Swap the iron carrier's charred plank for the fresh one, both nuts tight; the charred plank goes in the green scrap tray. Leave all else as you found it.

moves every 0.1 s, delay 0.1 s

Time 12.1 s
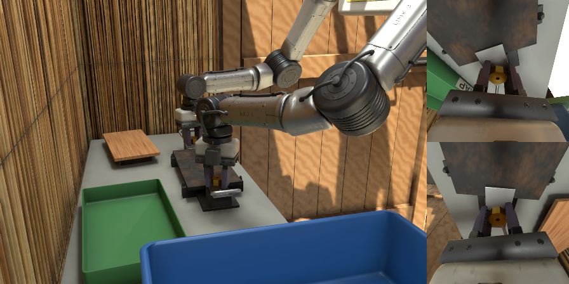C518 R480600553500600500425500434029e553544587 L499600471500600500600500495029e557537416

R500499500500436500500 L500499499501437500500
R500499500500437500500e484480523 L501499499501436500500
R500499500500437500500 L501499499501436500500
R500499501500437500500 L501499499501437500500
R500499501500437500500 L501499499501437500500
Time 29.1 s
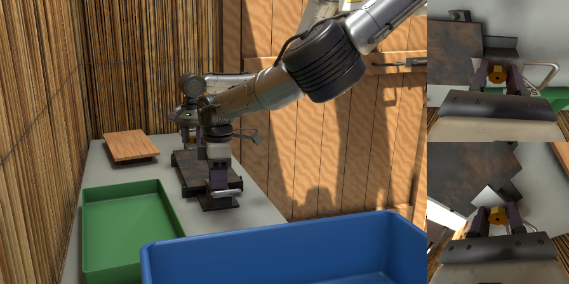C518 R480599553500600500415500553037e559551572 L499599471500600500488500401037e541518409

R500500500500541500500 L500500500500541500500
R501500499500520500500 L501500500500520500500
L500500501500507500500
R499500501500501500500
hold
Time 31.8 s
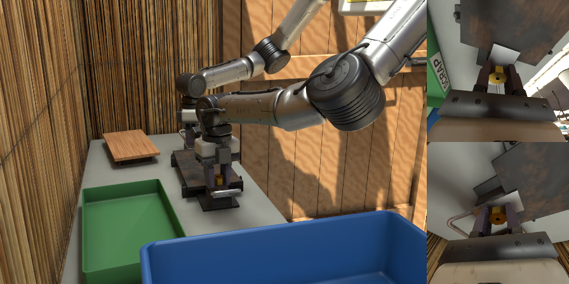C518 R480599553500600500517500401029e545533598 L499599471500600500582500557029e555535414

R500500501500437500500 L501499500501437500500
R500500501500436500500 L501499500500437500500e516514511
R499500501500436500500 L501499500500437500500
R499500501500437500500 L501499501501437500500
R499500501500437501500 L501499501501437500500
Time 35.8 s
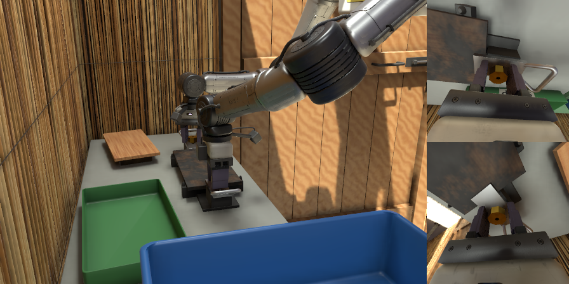C518 R480598553500600499410500543037e559551573 L499599471500600500499500400037e540518410

R500500500501540500500 L499500500500541500500
R500500500500520500500 L500500501500520500500
R500500500 L501500500500506500500
hold
hold
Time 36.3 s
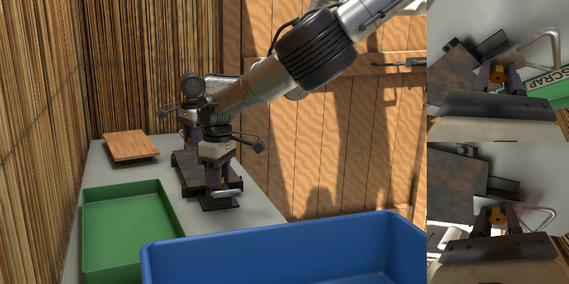C518 R480599553500600500442500581029e561553566 L499599471500600500451500413029e538515410

hold
hold
R499499501500477500500 L500499501500478500500
R499499501500454500500e493491529 L500499501500455500500
R499499501500443500500 L500499501500444500500
R499499501500442500500 L500499501500443500500
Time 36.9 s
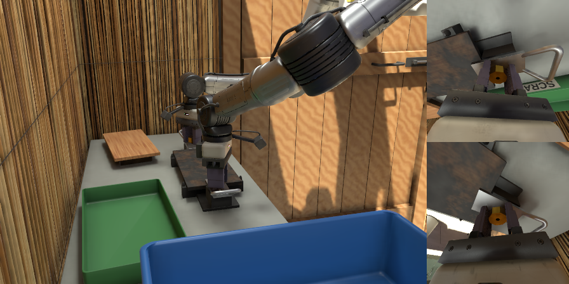C518 R480599553500600500410500543029e559550575 L499599471500600500499500400029e541518410

R499499500500442500500 L500499501500443500500
R499499500500442500500e488484531 L500498501501443500500
R499498500500442501500 L500498501501443500500
R499498500500441501500 L500498501500443500500e510512501
R499498500500442500500 L500498501500443500500
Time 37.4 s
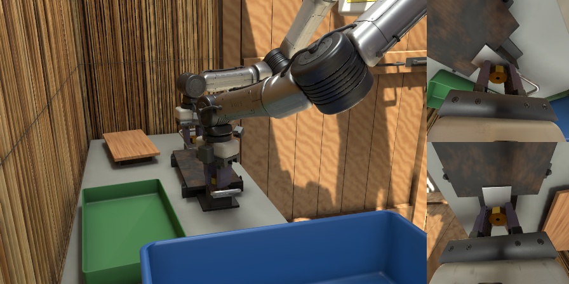C518 R480598553500600500417500445029e552543589 L499599471500600500584500446029e546525410

R499498501500442501500 L500498500501443500500
R499498501500442501500 L500498500501443500500
R499498501500442501500 L500498500500443500500
R499498501500442501500 L500497500500443500500
R499497501500442501500 L500497500500443500500
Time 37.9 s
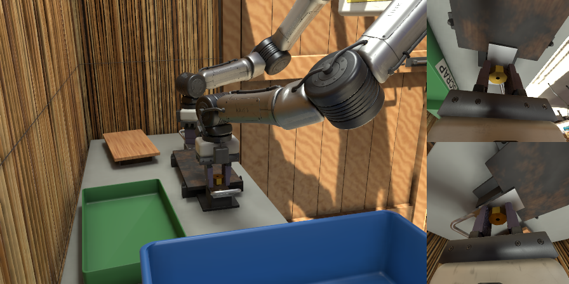C518 R480598553500600500504500400029e546534597 L499599471500600500590500543029e553533413

R499497501500442501500 L500497500500443500500e512512507
R499497501500442500500 L500497500500443500500
R499497501500442500500 L500497501500443500500
R500497501500446500500 L500497501500443500500
R500499501500462501500 L500497501501443500500
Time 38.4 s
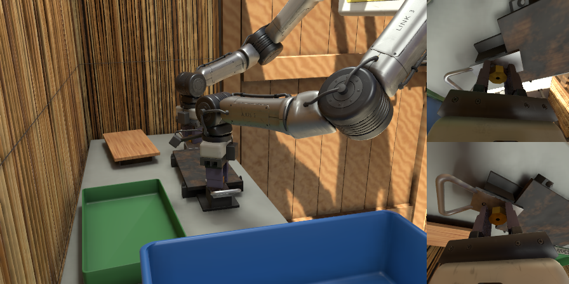C518 R480598553500600500587500451029e540527602 L499599471500600500512500599029e560540418

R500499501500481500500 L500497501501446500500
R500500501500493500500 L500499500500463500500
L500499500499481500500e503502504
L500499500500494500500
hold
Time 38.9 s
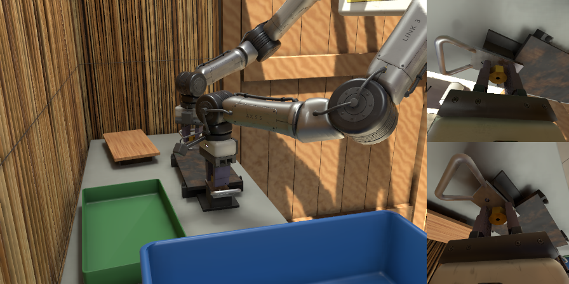C518 R480598553500600500594500467029e539526603 L499598471500600500457500590029e564543422

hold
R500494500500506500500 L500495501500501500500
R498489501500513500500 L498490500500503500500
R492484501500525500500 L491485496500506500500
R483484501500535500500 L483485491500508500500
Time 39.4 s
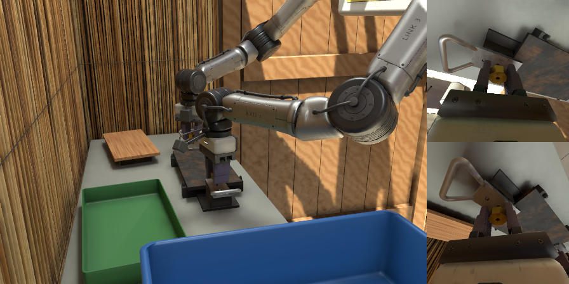C518 R479594553500600500587500450030e540525603 L498594471500600500461500592030e563542421

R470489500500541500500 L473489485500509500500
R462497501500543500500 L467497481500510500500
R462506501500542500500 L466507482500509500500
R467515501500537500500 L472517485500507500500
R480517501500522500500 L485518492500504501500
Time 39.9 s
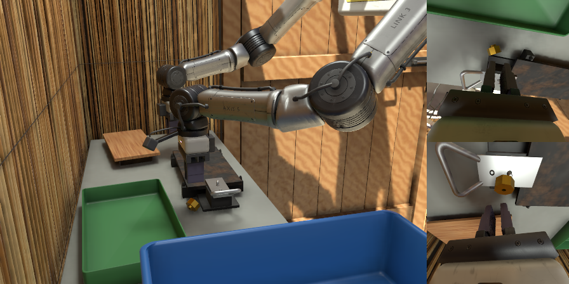C518 R462594554500600500532500405005e533530590 L483595462500600501475500597005e553535422

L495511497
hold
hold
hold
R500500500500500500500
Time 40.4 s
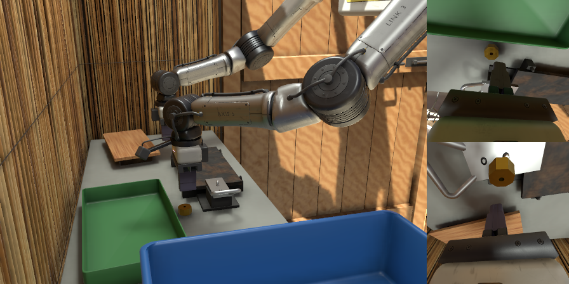C518 R460596554500600500525500403000e532530588 L481598462499600501476499597000e552535423

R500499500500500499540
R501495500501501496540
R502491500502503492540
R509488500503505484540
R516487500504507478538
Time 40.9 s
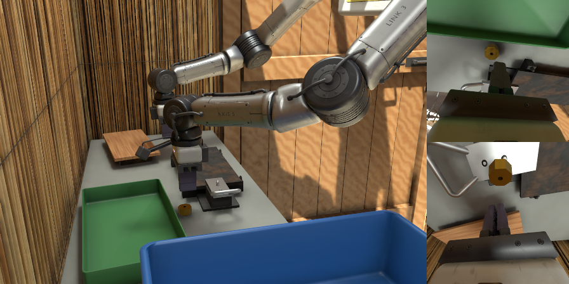C518 R461593554512599502521499402013e528529586 L482598462499600500476499597000e552535423

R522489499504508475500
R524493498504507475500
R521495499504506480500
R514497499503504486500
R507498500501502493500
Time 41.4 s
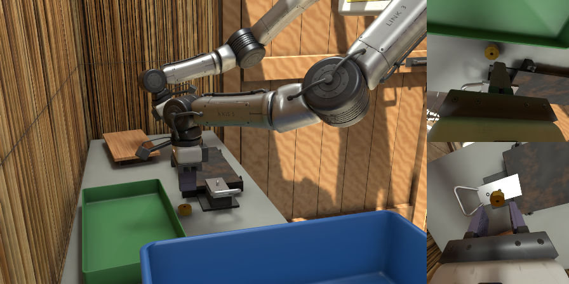C518 R472590554548588505510500400042e523528579 L482598461499600500476499597000e552535423

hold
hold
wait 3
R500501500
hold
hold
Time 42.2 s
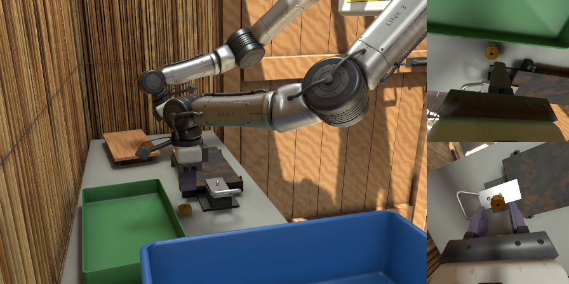C518 R472590554549587505509500400042e523528579 L482598462499600500476499597000e552535423

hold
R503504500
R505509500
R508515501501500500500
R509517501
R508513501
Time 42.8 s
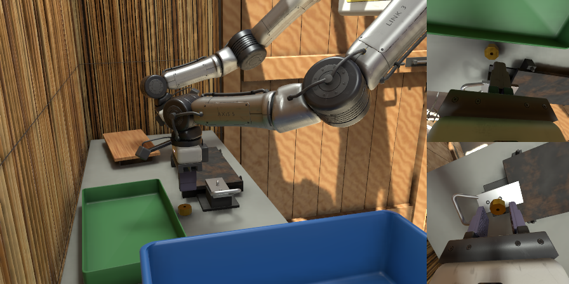C518 R475595554549587505509501400042e525530578 L482598462499600500476499597000e552535423

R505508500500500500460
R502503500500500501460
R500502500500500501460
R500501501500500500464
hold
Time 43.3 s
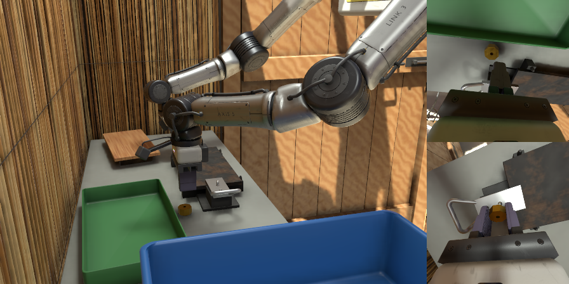C518 R476597554549587505509501400029e526531579 L482598462499600500476499597000e552535423

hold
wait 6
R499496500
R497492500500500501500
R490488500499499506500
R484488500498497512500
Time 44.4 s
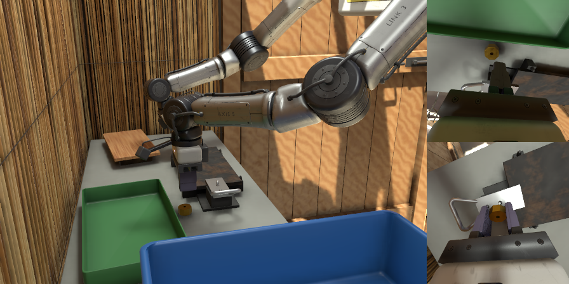C518 R475595554546588505510501400029e526530580 L482598462499600500476499597000e552535423

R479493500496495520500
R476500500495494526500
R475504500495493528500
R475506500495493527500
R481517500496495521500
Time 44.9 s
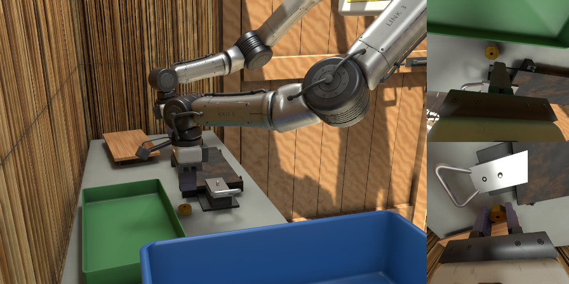C518 R463594554506600500521499402029e532531588 L482598462499600501476499597000e552535423

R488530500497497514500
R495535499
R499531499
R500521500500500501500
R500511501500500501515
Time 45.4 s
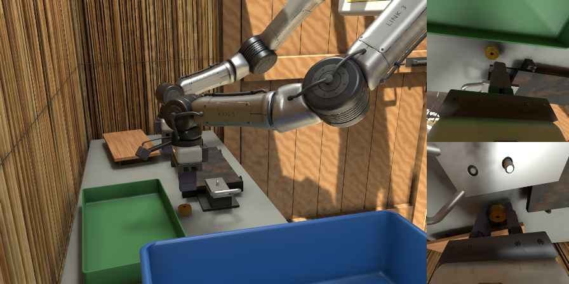C518 R459608553493600497523499403029e534534584 L482598461499600500476499597000e552535423

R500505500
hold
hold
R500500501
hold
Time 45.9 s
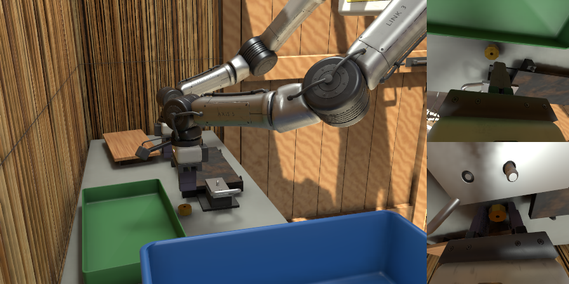C518 R459610553492600497523499403044e534535583 L482598462499600500476499597000e552535423

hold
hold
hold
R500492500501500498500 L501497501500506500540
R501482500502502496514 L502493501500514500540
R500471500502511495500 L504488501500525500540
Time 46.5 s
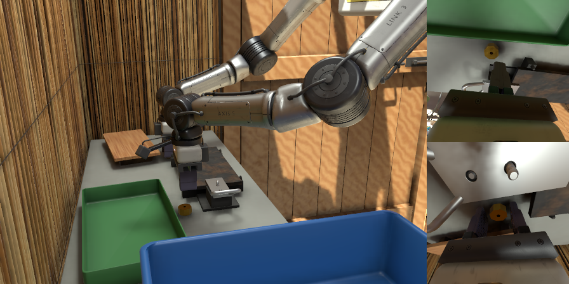C518 R460606554495600499523500403044e533534584 L482597462499600500485499599000e552534422

R501466500501522495500e497493509 L507485502500534500540
R503468501500534496500 L512486503499540499540
R506473502500542498500 L516490504499542499540
R514483501500546499500 L519495506500543500539
R521491502500548500500 L521499505500543500500
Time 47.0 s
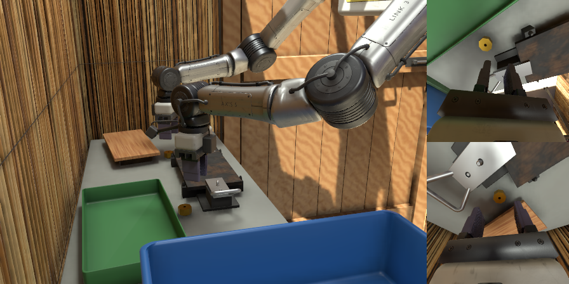C518 R462591554500600500463500407058e536534588 L488591464500600500552500585037e552533414

R527497503500548500500 L522500506500542499500
R530500504500548500500 L522501506500542499500e500494486
R530503504500547500500 L520507506500540500500e500495488
R528509504500544500500 L517514505500535500500
R519520503500530500500 L511521503500521500500
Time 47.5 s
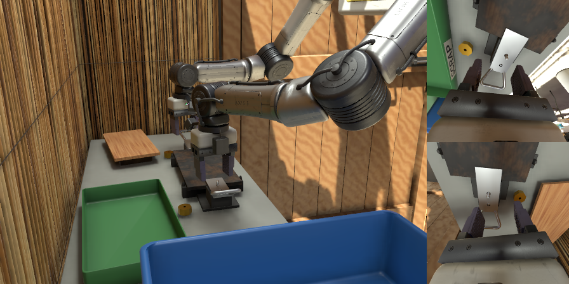C518 R477592556500600500406500466058e552542589 L499594467500600500595500530058e553531408

R508528502500513500500 L504524501500508500500
R501523500500503500500 L500519500
R500513500500500500460 L499510500500500500460
R500505500500500500460 L500504501501500500460
R500502500500500500460 L500502501500500500460
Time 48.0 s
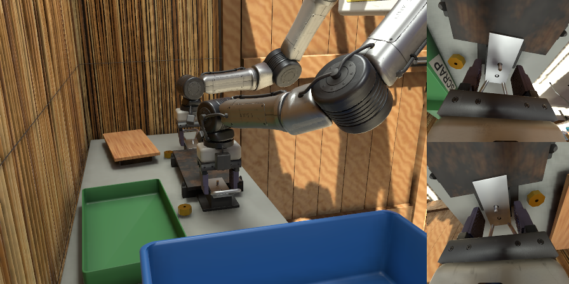C518 R479601557500600500403500477058e555545586 L500601467500600500597500522058e554533410

hold
R500500500500500500460 L500500500
R500500500500500500460 L500500500500500500460
R500500500500500500490 L500500500500500500460
R500500500500500500490 L500500500500500500490
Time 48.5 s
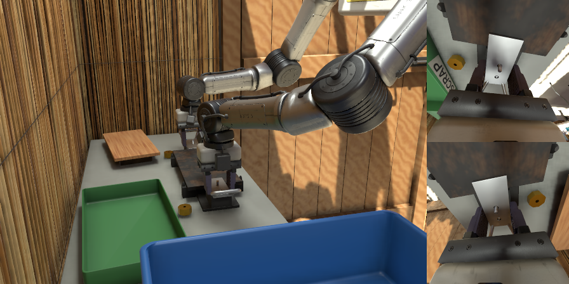C518 R479601557500600500403500477044e555545586 L500601467500600500597500523044e554533410

R500500500500500500490 L500500500500500500490
L500500500500500500490
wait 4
L501500499
hold
hold
hold
R500496500 L500496499
R500491500 L500491499
R499483499 L500483499
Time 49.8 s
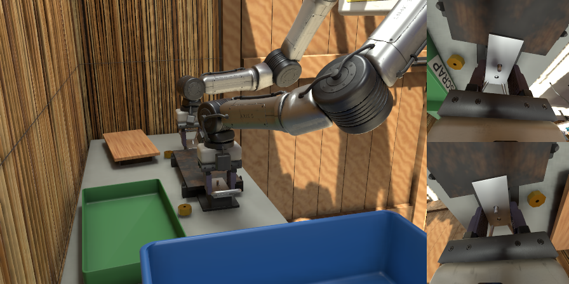C518 R479601557500600500403500477044e555545586 L500601467500600500597500522044e554533409

R499477502 L501477497
R499477517 L506477484
R499482535e502487525 L513483467
R499491549e504485530 L519490454
R497496556 L522496449
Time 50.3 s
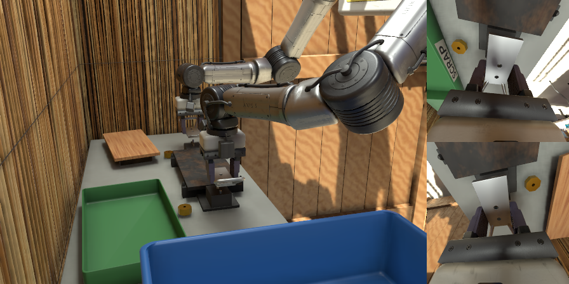C518 R479591566500600500403500477044e556540595 L504591458500600500597501523044e559530396

R497502558 L522502447
R497508554 L521509451
R498524537 L514524466
R499538520 L507538482
R500542506 L502542494
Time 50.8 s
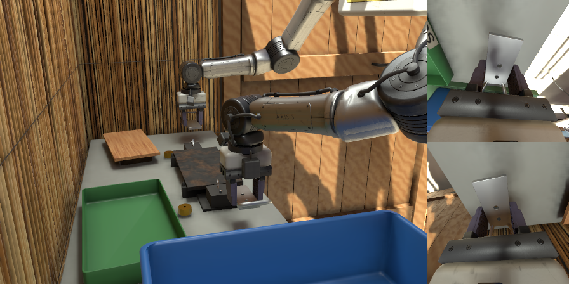C518 R477598591500600500403500477044e556537601 L514598436500600500597500522044e571529382

R499535501 L500535499
R499522499 L499521501
R499511499501499500516 L499511500500500500516
R499503499500500500500 L500504500
R499501499
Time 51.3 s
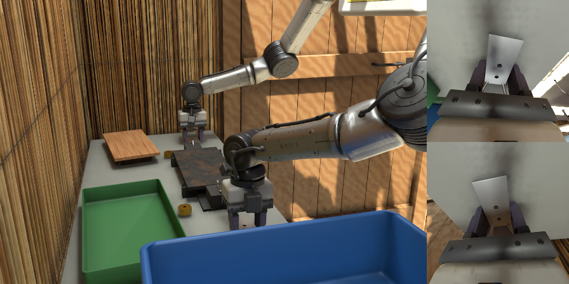C518 R477611592500600500403500477044e554539596 L514611435500600500597500523044e571533386

L500500500
hold
hold
hold
hold
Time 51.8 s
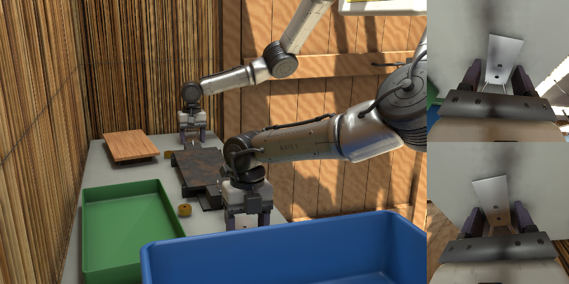C518 R477611591500600500403500477060e554539596 L514611435500600500597500523060e571533386

hold
R500491500500496501500 L500495500500500501500
R500480500500491503500 L500489500
R498463500499483506500 L499480500499500503500e499491489
R497453499499476509516 L499471501499500505511
R494457496502468512500e511479531 L499464503499500507500
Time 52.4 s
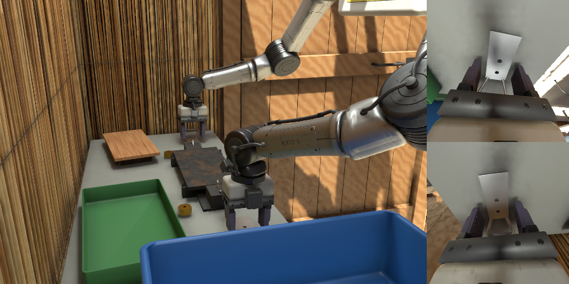C518 R477601591494600499408494461060e559535605 L514605435497600499597503522060e572530382

R492470493505462514500 L499463507498500508500
R490483490508460515500 L500469518497500512500
R488491490509461516500 L502476531497500516500
R488496490509461516500 L504486540496500518500
R489497490509461516500 L504493542496500518500
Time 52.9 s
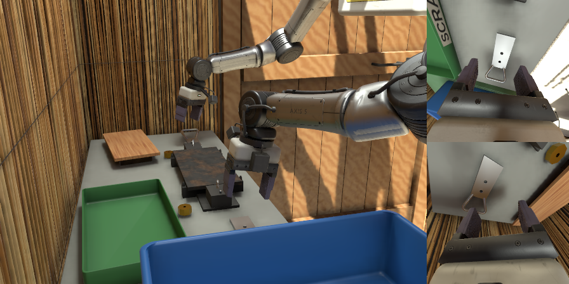C518 R472589587469595498456484412076e562527614 L514589444476597495594525522071e572531383

R488497489511462516500 L503497544496500518500
R488496488513463517500 L504497543496500518500
R488496488515463517500 L504496543496500518500
R488495489517464518500 L504495543496500518500
R488495489519465518500 L504495544496500519500e497515537
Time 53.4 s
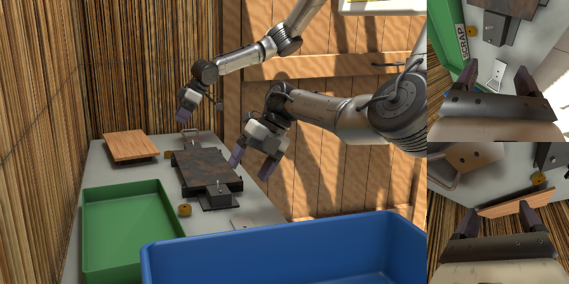C518 R466587581447584489524503403076e561522619 L516587466446583487581555519071e572541399

R489496488520466519500 L505495543496500519500e496513538
R489496488522468520500 L505495543496500518500
R489496489523470521500 L505494543496500518500
R489495489524472521500 L505494543496500518500
R489495488524473522500 L504496541495500519500
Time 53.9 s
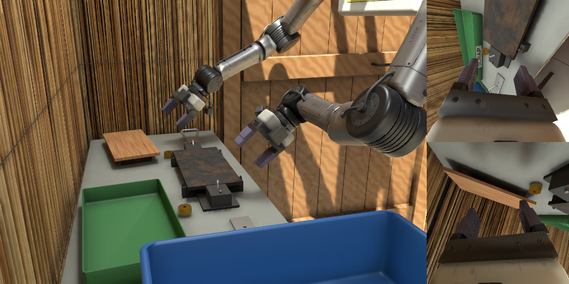C518 R460585575428567482562551441076e559521619 L518584489422560482559580514071e571547420

R489495488524473522500 L502502535495500519500
R490498488524474523500 L498509527496500519500e499502536
R487504488522477525500 L495516515496500517500
R486514488518481526500 L492520505497501514500
R488523491512488523500 L493521498497501511500
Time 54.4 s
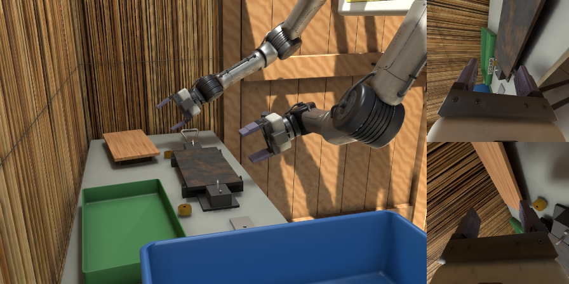C518 R453584569415542469545589498076e562532609 L517588503407531478530595507071e571548437

R490529494505495519500 L493518497498500510500
R493524497501499514500 L495513499499500507500
R495516498500500509500 L497508500499500504500
R497507500500500504500 L499504500
hold
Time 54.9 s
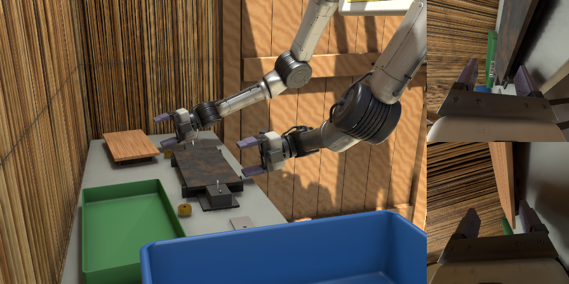C518 R450595566409521464520598508076e564548586 L515595502404517477517599504071e573549442

hold
hold
R496502498 L495501498
R491503497 L490502498500501500500
R485503494 L484502497
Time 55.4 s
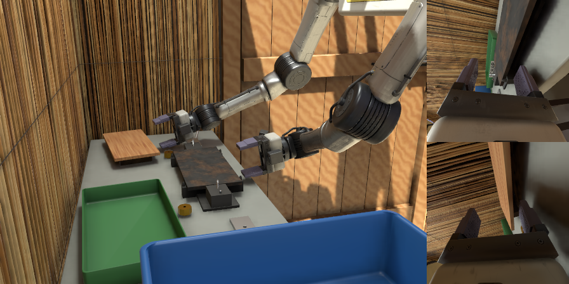C518 R448596566409521464520598508076e562548585 L514596502404517477517598504071e572548442

R482503493 L481503496
R481504493 L480504495
R482504494500500500460 L481503495501500500460
R486503495500500500460 L486502497500500500460
R492502497500500500460 L491502498500500500460
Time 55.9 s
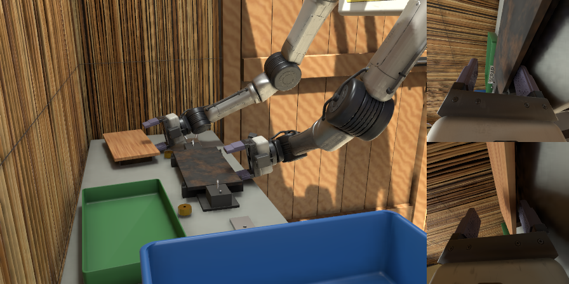C518 R439598563409521463519598508076e551546579 L504597500404517478517599504071e569547443

R497501499500500500460
R499501500500500500460 L499500500500500499460
R499499499500500500460 L500500500500500500460
R499499500500501500460 L499500500500500500460
R500500500500501500462 L499500500500500500465
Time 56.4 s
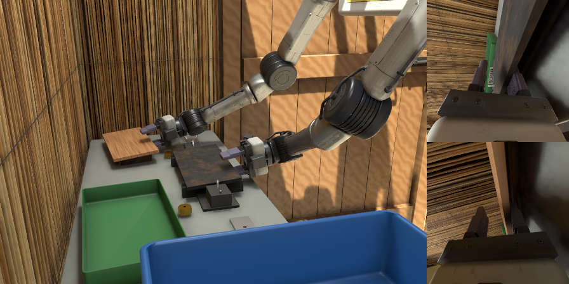C518 R438598562409521463519598508034e550546578 L503598499404517478517598504031e569547444

R500500500500500500500
hold
hold
hold
hold
hold
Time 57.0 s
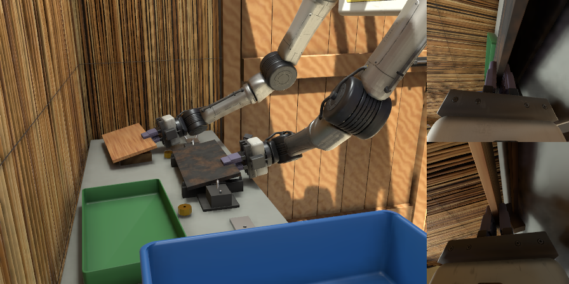C518 R438598562409521464520598508010e550546578 L503598499404518478517598504010e569547444

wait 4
Re501502495
Re502504491
Re502504489
R500499500 L500499500
R500496500e503503495 L500495500
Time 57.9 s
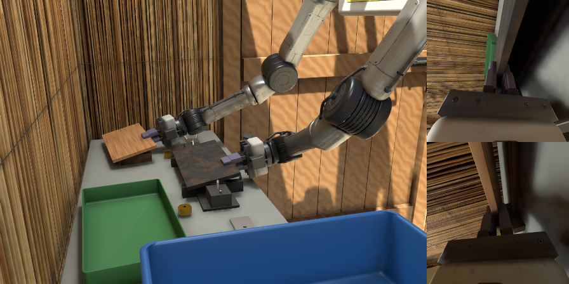C518 R438598562409521464520598508010e551547575 L503598499404518478517598504010e569546444

R500493500e505502500 L500488500500500499500e493498491
R500487500 L499478499501500499500
R499482501 L498470496501500498500
R499478501 L496468483501500496500
R501478499 L494470467502499495500
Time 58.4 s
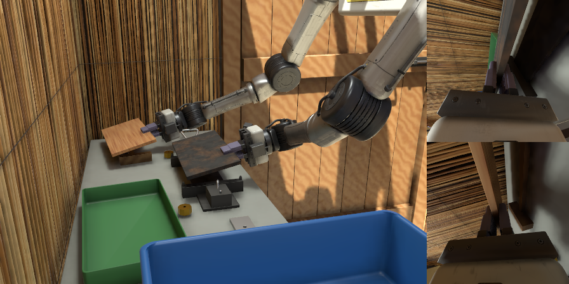C518 R438591562409521464520598508010e554547579 L502587497405523479522597505010e565545434

R509477490500501500500 L491478450502498495500e492490446
R518477480500503500500 L490486443502498494500e495487443
R531484469500505499500 L489490440502499494500e499485443
R539491460500506498500 L489490439502499493500e503483445
R544497454500506498500 L485490440502498493500e502480449
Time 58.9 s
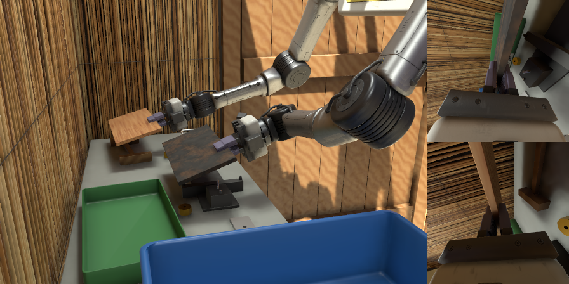C518 R450582551407524471523597507010e566547589 L498579468409535478534594509010e564538405

R543498454501505499500 L479491442502498492500e500478454
R544498455501505500500 L471492445502498492500e498476461
R545499457500504501500 L466492448503498492500e496474467
R547501457499503502500 L461493453503498492500e491474476
R547502459499501503500e548512461 L457495457503498491500
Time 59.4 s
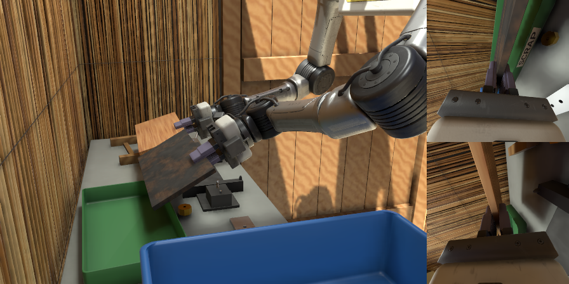C518 R474582528405525479524597505010e586553578 L483575440416549477547587514010e562525385

R548503459499500504500e551508456 L454495460503498491500
R549504461499499505500e552503455 L453495462503498491500
R549507461499499505500e542498470 L458501468503499491500
R546509464499498505500e526496490 L465509476503499491500
R530515477500499504500e505498505 L476513488503500493500
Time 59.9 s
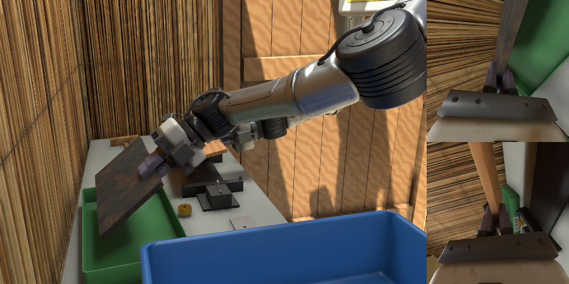C518 R499585508404517477517599503010e608554562 L461575422426564477561577520010e553515384

R514524490e489501511 L486511496502500496500
R503521497e484502509 L494507499
R500513499500499501500e490501505
Re496500502 L500500500500500500500
R500502500
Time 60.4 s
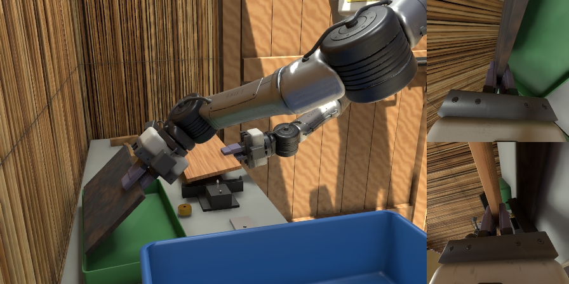C518 R503593505404515476515599503010e604555565 L457578421429567478564574521010e550515387

hold
hold
hold
R499500500 L500504500
R498501501 L500509500
R497502501501500500500 L500517501
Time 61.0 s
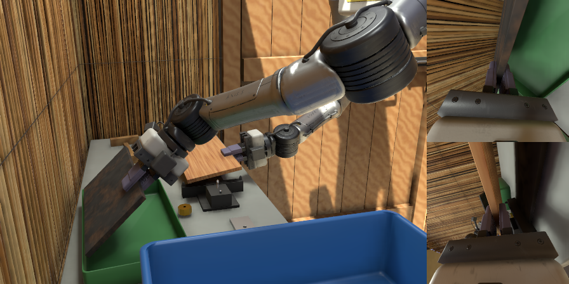C518 R503594505404515477515599503010e604555565 L457580421429567478564574521010e551516388

R497503501 L500523501
R498504500 L501523501
R500505500500500500500 L501519501
R500505500 L500512500
R499504500 L499506500500501500540
